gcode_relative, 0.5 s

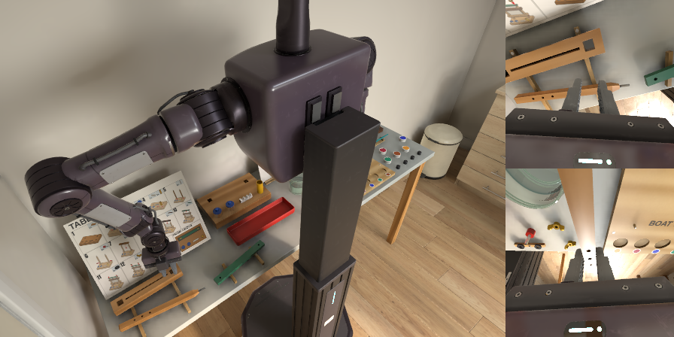R 198 -316 870, -45 -3 -89, 13 -99 -2, 17. L 189 401 875, 0 0 -100, -38 -92 0, 24. Base. Camera -462 451 1797, 64 -40 -66, -58 -81 -7

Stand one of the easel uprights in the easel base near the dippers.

T1 G91 G1 X38.9 Y52.8 Z23.3 A2.3 B-15.5 C12.2 S0.0
T2 G91 G1 X0.0 Y0.3 Z-0.1
